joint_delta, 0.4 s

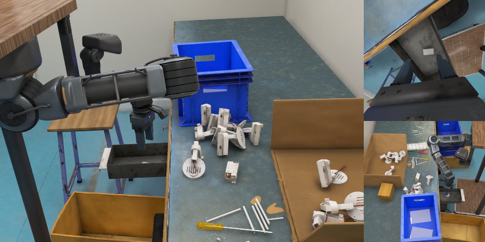R joints -9 97 -113 121 -96 66 141, 515 378 111, -1 0 -100, -19 -98 0, 60. Torso joints 240. Camera 867 -854 881, -15 87 -48, 99 14 -5

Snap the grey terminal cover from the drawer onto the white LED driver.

R497479475501464496555500
